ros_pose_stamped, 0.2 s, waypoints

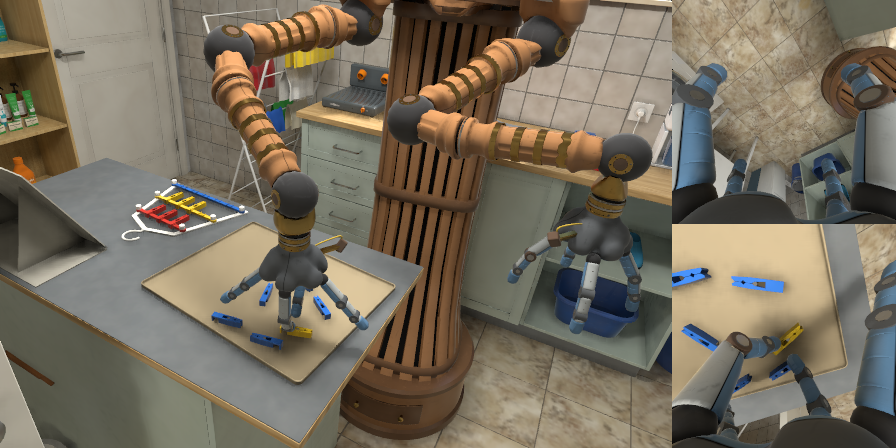R 763 -145 50, 0 0 -100, 99 12 0, 20, tips 0 -20 179, 145 0 159, 0 20 179, -146 0 158. L 580 377 150, 0 0 -100, 0 -100 0, 195, tips 0 110 179, 110 0 179, 0 -110 179, -110 0 179. Base. Camera 1440 141 704, -83 -25 -50, -32 94 6
right_pose: {position: {x: 0.7633, y: -0.1447, z: 0.0500}, orientation: {x: 0.663, y: 0.748, z: -0.001, w: 0.000}}
right_gripper: {position: 0.0203}
right_thumb: {thumb_x: 0.0000, thumb_y: -0.0201, thumb_z: 0.1790}
right_index: {index_x: 0.1449, index_y: 0.0001, index_z: 0.1586}
right_middle: {middle_x: 0.0003, middle_y: 0.0198, middle_z: 0.1785}
right_ring: {ring_x: -0.1459, ring_y: 0.0001, ring_z: 0.1577}
left_pose: {position: {x: 0.5796, y: 0.3769, z: 0.1498}, orientation: {x: -1.000, y: 0.000, z: 0.001, w: 0.000}}
left_gripper: {position: 0.1954}
left_thumb: {thumb_x: 0.0000, thumb_y: 0.1098, thumb_z: 0.1788}
left_index: {index_x: 0.1098, index_y: 0.0000, index_z: 0.1788}
left_middle: {middle_x: 0.0000, middle_y: -0.1098, middle_z: 0.1788}
left_ring: {ring_x: -0.1098, ring_y: 0.0000, ring_z: 0.1788}
base: {forward: 0.0000, left: 0.0000, turn_left: 0.000}

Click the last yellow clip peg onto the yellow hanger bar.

right_pose: {position: {x: 0.7631, y: -0.1456, z: 0.0329}, orientation: {x: 0.657, y: 0.754, z: -0.001, w: 0.000}}
right_gripper: {position: 0.0206}
right_thumb: {thumb_x: 0.0000, thumb_y: -0.0197, thumb_z: 0.1786}
right_index: {index_x: 0.1464, index_y: 0.0000, index_z: 0.1571}
right_middle: {middle_x: 0.0003, middle_y: 0.0201, middle_z: 0.1787}
right_ring: {ring_x: -0.1453, ring_y: 0.0001, ring_z: 0.1574}
left_pose: {position: {x: 0.5797, y: 0.3767, z: 0.1497}, orientation: {x: -1.000, y: 0.000, z: 0.001, w: 0.000}}
base: {forward: 0.0000, left: -0.0001, turn_left: 0.000}
